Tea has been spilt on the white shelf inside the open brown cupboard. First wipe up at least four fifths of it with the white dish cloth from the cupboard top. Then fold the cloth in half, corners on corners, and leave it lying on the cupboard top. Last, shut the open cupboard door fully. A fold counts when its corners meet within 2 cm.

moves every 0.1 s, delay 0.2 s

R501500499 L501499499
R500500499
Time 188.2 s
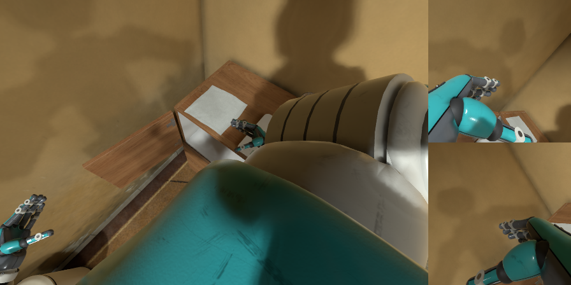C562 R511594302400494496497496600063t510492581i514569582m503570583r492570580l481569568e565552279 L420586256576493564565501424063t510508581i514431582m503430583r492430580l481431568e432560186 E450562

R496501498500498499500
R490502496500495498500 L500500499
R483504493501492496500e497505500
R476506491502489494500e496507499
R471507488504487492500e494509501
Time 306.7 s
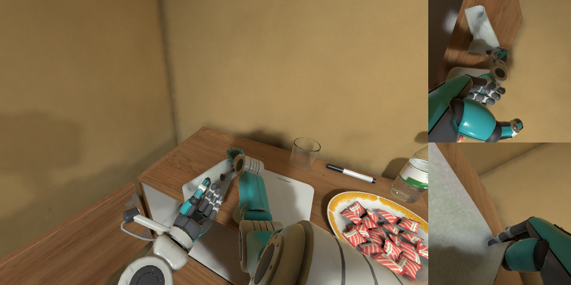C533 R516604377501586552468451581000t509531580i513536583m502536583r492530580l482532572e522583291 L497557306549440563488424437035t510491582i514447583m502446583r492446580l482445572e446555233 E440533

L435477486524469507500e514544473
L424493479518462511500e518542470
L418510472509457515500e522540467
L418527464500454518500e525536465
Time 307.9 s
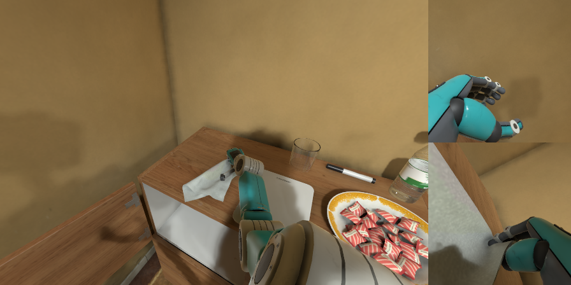C533 R516605377501586552468451581000t509531580i513536583m502536583r492530580l482532572e522583292 L419579265493467594599490504035t510491582i514447583m502446583r492446580l482445572e470594190 E440533

L491538438462486513500
L495530445466489510500
L498522453472492508500
L499516462478495506500
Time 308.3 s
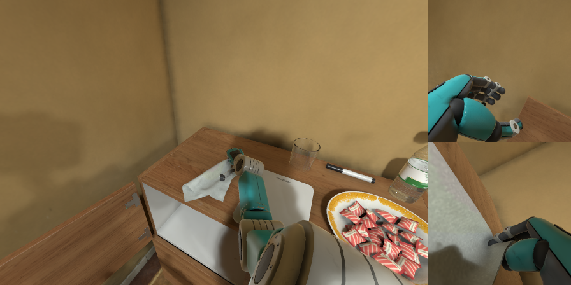C533 R516605377501586552468451581000t509531580i513536583m502536583r492530580l482532572e522583292 L411600236468519593593525527035t510491582i514447583m502446583r492446580l482445572e480592177 E440533

L499510473484497504500
L500505484491498502500
hold
hold
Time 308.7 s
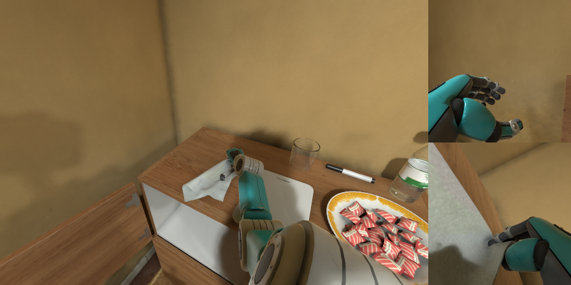C533 R516605377501586552468451581000t509531580i513536583m502536583r492530580l482532572e522583292 L409608220458545579588543523035t510491582i514447583m502446583r492446580l482445572e484589171 E440533

hold
L500500499
hold
R500498499t502507496i500493497m501497498r500502500l499502500 L501500499500500501500
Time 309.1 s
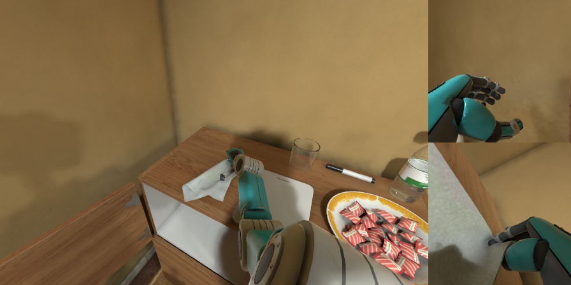C533 R516605377501586552468451581000t509531580i513536583m502536583r492530580l482532572e522583292 L409608219457547577587544522035t510491582i514447583m502446583r492446580l482445572e485589171 E440533

R500496499t501497500i500500499m500502499r500505500l499504500
R500496499t501490502i500505500m500505500r499513501l499509500 L500500499500500500500
R500496500t501488502i500507500m500507500r500509500l500510500
R500496500t501487502i500508501m500507501r500509500
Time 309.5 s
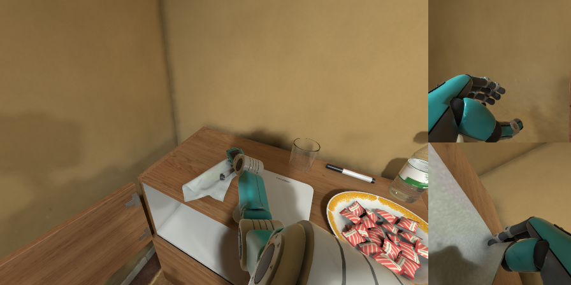C533 R516604377501586552468452581000t509531580i514536582m503536582r492532580l482533572e522583292 L410609219457547577587544522035t510491582i514447583m502446583r492446580l482445572e485589170 E440533

R500496499t500490501i500507500m500506500r500506499l500506500
R500494497t500490501r500505500l500506500
R501491495t500490500i500504500m500504500r500505500l500506500
R501487491t500496500
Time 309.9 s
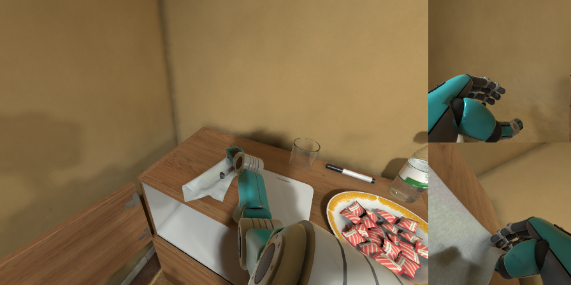C533 R516603378501586552468451581015t510519582i514544583m502544583r492544580l481544572e521583293 L409609219457547577587544522035t510491582i514447583m502446583r492446580l482445572e485589170 E440533

R501484486i500503500m500503500r500503500l500503500
R501483484499501500500t500501500
R500483483497502501500i500502500m500502500r500502500l500502500e491505492
R498486481494503502500
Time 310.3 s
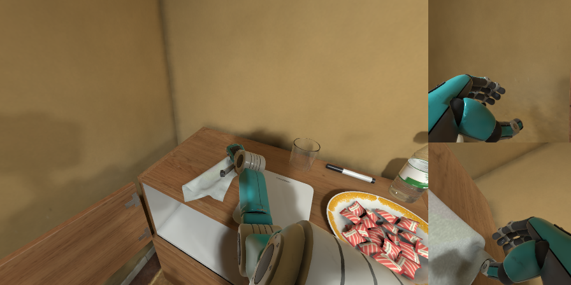C533 R516598374501586552468451581027t510511582i514548583m502548583r492548580l481549572e521585290 L409609219457547577587544522035t510491582i514447583m502446583r492446580l482445572e485589170 E440533

R496490479491504502500t500499500l500502500
R494493477488506502500
R492495476486508503500r500501500
R492497476485509504500
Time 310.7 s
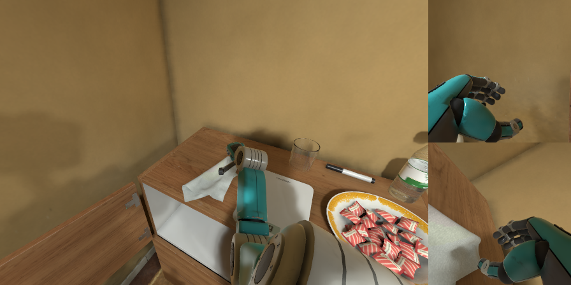C533 R515593367501590544473458586028t510512582i514550583m502550583r492550580l481552572e517587287 L409609219457547577587544522035t510491582i514447583m502446583r492446580l482445572e485589170 E440533

R493499476486508503500
R493501477487507502500
R493503478488506502500i500501500m500501500
R493505480489505502500
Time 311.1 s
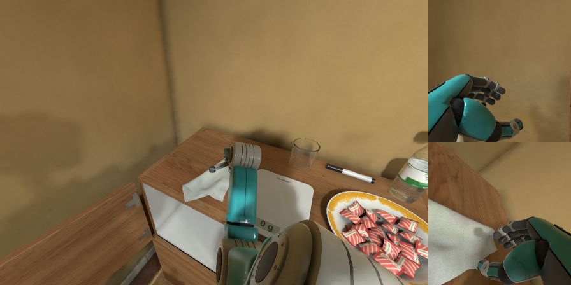C533 R511592356501597524485476596029t510511582i514550583m502550583r492551580l481552572e511588285 L409609219457547577587544522035t510491582i514447583m502446583r492446580l482445572e485589170 E440533

R493508480490505501500
R493509480491505500500
R494509482492504500500
R497505489495502500500
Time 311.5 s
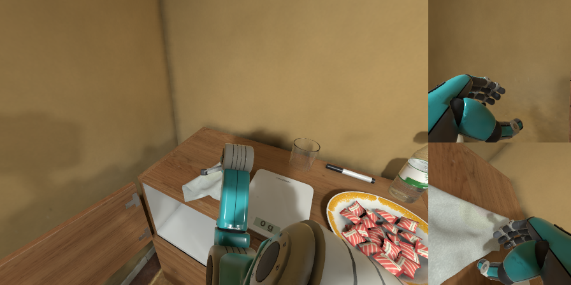C533 R508594347500600508494492599030t510511582i514551583m502551583r492551580l481552572e508588282 L409609219457547577587544522035t510491582i514447583m502446583r492446580l482445572e485589170 E440533

hold
R500500499
hold
R501500499t500501500i500499500r500499500l501499500
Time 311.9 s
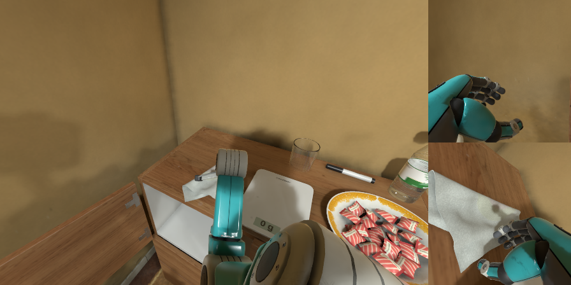C533 R506597342500600500498500600030t510511582i514551583m502551583r492551580l481552572e506589280 L410609219457547577587544522035t510491582i514447583m502446583r492446580l482445572e485589170 E440533

R501505500t500507499i500496500m500498500
R500510501500499500500t500501500i500499500m501500500r500498500l500498500
R500512501t500506500i500497500m500498500
R500511501500499500500t500498500i500501500
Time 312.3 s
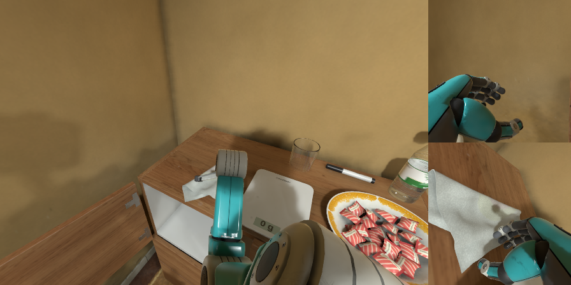C533 R506598342500600500497500600028t510513582i514550583m502551583r492551580l482552572e506589279 L409609219457547577587544522035t510491582i514447583m502446583r492446580l482445572e485589170 E440533

R500508500
R500506500t500497500i500501500
R501506499
R501505499
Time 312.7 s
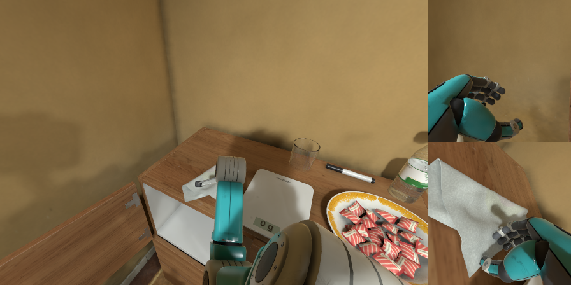C533 R506603343500600500496500600025t510514582i514549583m502549583r492549580l481550572e507590278 L409609219457547577587544522035t510491582i514447583m502446583r492446580l482445572e485589170 E440533

hold
hold
R501502500i500499500
hold
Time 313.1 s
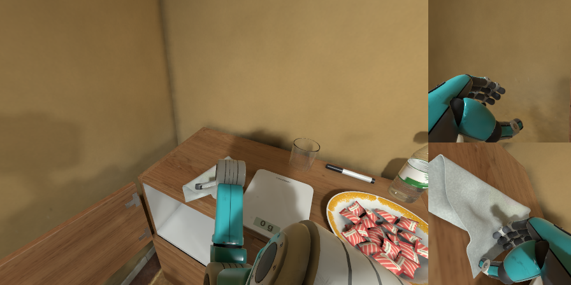C533 R506604343500600501496499600026t510513582i514549583m502549583r492549580l481550572e507590277 L409609219457547577587544522035t510491582i514447583m502446583r492446580l482445572e485589170 E440533

Rr500497500l500497500
Rt501507499i500497500m500498500r500495500l500495500
Rt501514497i500493499m500497499
Rt502518495i500491498m500495499r500497500
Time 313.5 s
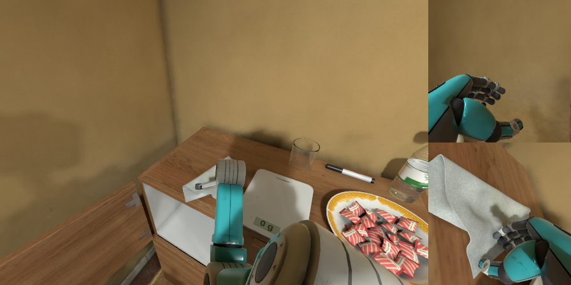C533 R506604344500600501496499600026t510513582i514549583m502549582r492549580l481550572e507590277 L409609219457547577587544522035t510491582i514447583m502446583r492446580l482445572e485589171 E440533

Rt501514496i500490498m500495499r500497500l500497500
Rm500496499r500497500l500497500
Rt500504499i500495499m500496500r500496500l500496500
Rt500503499i500496499m500497500r500496500l501496500
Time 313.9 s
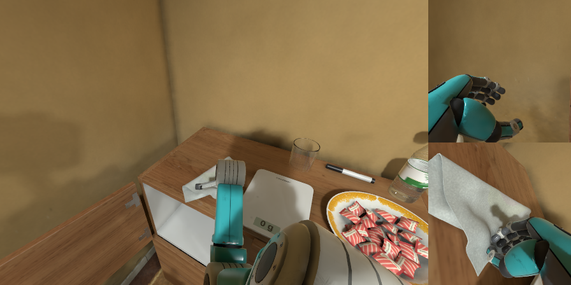C533 R506604343500600501496499600004t511529578i514542581m502544581r492544580l481545572e507590277 L409609219457547577587544522035t510491582i514447583m502446583r492446580l482445572e485589170 E440533

Rt500503499i500496499m500497500
Rt500504499i500495499m500497500r500497500l500497500
Rt500500501i500498500m500499501
Rt499490504i500504502m500503502
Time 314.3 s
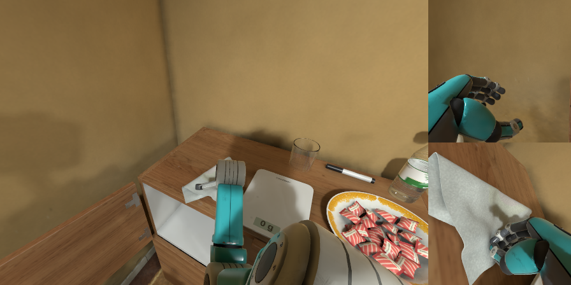C533 R506605343500600500496500600000t511532577i514538581m503540581r492539581l482540572e507590277 L409609219457547577587544522035t510491582i514447583m502446583r492446580l482445572e485589170 E440533

Rt500498502i500500501m500501501r500499500l500499500
Rt500495502i500503501m500502501r500499500
Rt501505499i500499500m500499500l500499500
Rt501511495i500496498m500497499r500499500
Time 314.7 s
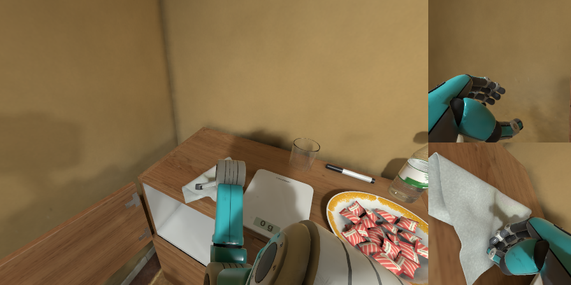C533 R506604343500600500496500600002t510527580i514538582m503539582r492537581l481539572e507590277 L409609219457547577587544522035t510491582i514447583m502446583r492446580l482445572e485589170 E440533

Rt501512494i499495498
R501500499i499495498m500497499r500499500l500499500
Rt501503499i500497499m500499500
Rt500491505i500500502m500500502r500502500l500501500
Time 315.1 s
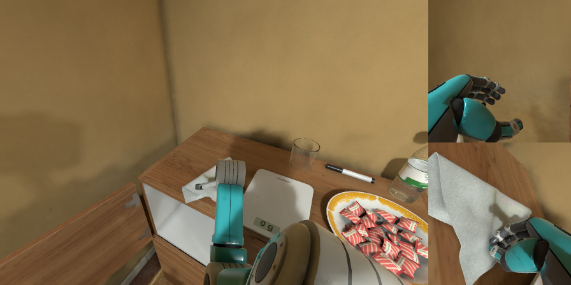C533 R506605343500600500496500600000t510533578i514538581m503537581r492536581l481538572e507590277 L409609219457547577587544522035t510491582i514447583m502446583r492446580l482445572e485589170 E440533

Rt500491504
Rt500495502i500502501m500502501r500499500l500499500
Rt501508498i500498499m500498500r500496500l500496500
Rt502515494i500494497m500496498
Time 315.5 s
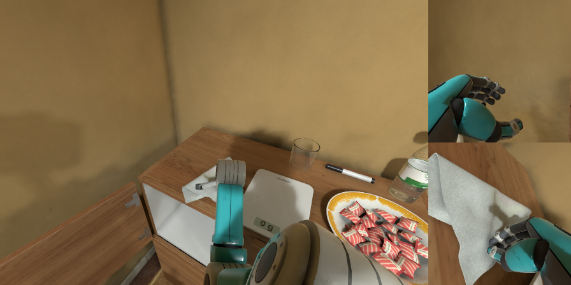C533 R506604343500600500496500600000t510528581i514538583m502536582r492537581l481538572e507590277 L409609219457547577587544522035t510491582i514447583m502446583r492446580l482445572e485589170 E440533

R501500500t502516493i500493497
R500498499i500493497m500497498r500498500
R498496499500501500500
R497493498500502501500m501497499
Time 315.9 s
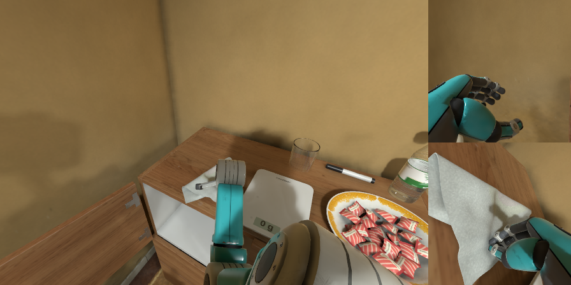C533 R506604343500600500496500600000t510533580i514537582m502535582r491533581l481534572e507590277 L409609219457547577587544522035t510491582i514447583m502446583r492446580l482445572e485589170 E440533

R496491498500502501500
R496490498500502500500
R496489498500503500500
R497491498
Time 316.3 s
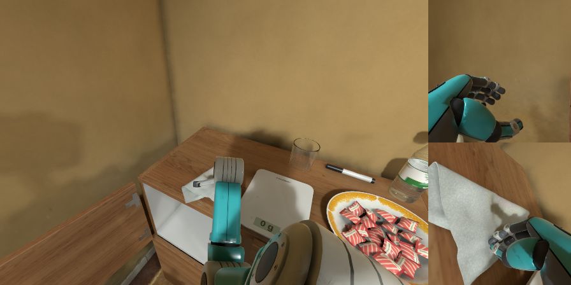C533 R505602343500600500498500600000t510535579i515537582m503534582r491532581l481534572e506590278 L409609219457547577587544522035t510491582i514447583m502446583r492446580l482445572e485589170 E440533

R499496499500501500500
Rt501500500i499498499m499500500
Rt500497501i499500500m500501500
hold
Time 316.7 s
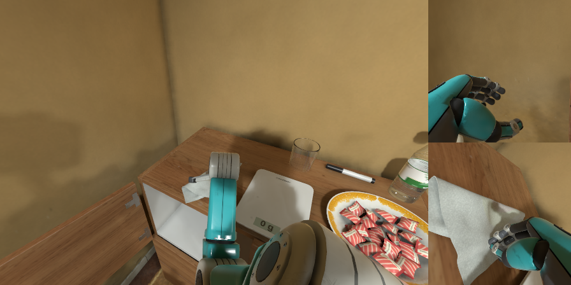C533 R503599342500600500501500600000t510535579i515537582m503534582r491532581l481534572e504589278 L409609219457547577587544522035t510491582i514447583m502446583r492446580l482445572e485589170 E440533

hold
Ri500498499
R500500500
Rt500498502i500496501m500497501
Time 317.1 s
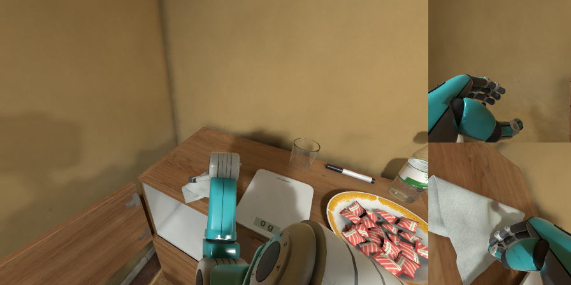C533 R503599343500600500501500600000t510532580i514539582m503535582r491532581l481534572e504589278 L409609219457547577587544522035t510491582i514447583m502446583r492446580l482445572e485589170 E440533

Ri500497501
Ri500495500
Rt500503499i499496498m500500499
Rt500505498i499495498m500500499
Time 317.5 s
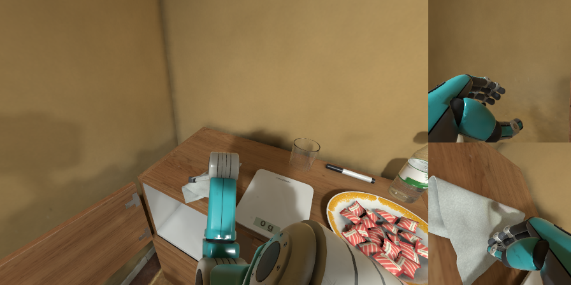C533 R503599343500600500501500600000t510530582i514537584m503533583r491532581l481534572e504589279 L409609219457547577587544522035t510491582i514447583m502446583r492446580l482445572e485589170 E440533

R501500497499500500500t500502499i499497499m500501500r500502500l500501500
R502500495t500496500i500501499m500504500r500506500l500505500
R502499494499500500500t500489500i500505499m500508500r500507500l500508500
R502499494498500500500t500492500i500503499m500506500r500506500l500505500
